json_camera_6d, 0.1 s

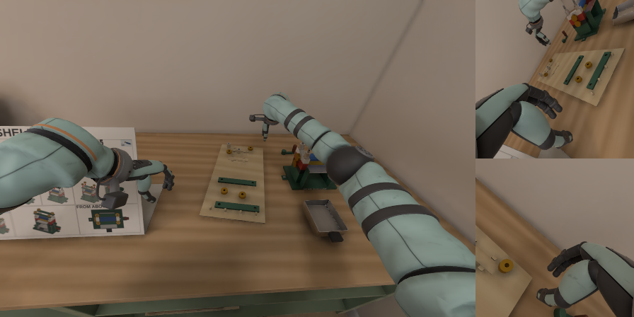R 123 -101 723, -4 77 63, 14 -62 77, 29, tips 13 18 104, 20 60 105, 6 60 105. L -187 80 386, -4 77 63, -44 55 -71, 30, tips 12 -18 105, 20 -61 105, 5 -61 105. Base. Camera 475, 5 -77 -63
{"right": {"position": [0.123, -0.101, 0.723], "rotation": [-0.990, -0.117, 0.081, 0.137, -0.622, 0.771], "gripper": 0.029, "thumb": [0.013, 0.018, 0.104], "index": [0.020, 0.060, 0.105], "middle": [0.006, 0.060, 0.105]}, "left": {"position": [-0.187, 0.080, 0.386], "rotation": [0.897, 0.307, -0.317, -0.439, 0.553, -0.708], "gripper": 0.030, "thumb": [0.012, -0.018, 0.105], "index": [0.020, -0.061, 0.105], "middle": [0.005, -0.061, 0.105]}, "base": [0.000, 0.000, 0.000]}

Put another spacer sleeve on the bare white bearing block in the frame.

{"right": {"position": [0.126, -0.101, 0.720], "rotation": [-0.990, -0.119, 0.080, 0.137, -0.624, 0.769], "gripper": 0.029, "thumb": [0.013, 0.018, 0.104], "index": [0.020, 0.060, 0.105], "middle": [0.006, 0.060, 0.105]}, "left": {"position": [-0.184, 0.081, 0.382], "rotation": [0.897, 0.309, -0.315, -0.439, 0.554, -0.707], "gripper": 0.030, "thumb": [0.012, -0.019, 0.105], "index": [0.020, -0.061, 0.105], "middle": [0.005, -0.060, 0.105]}, "base": [-0.013, -0.015, 0.093]}
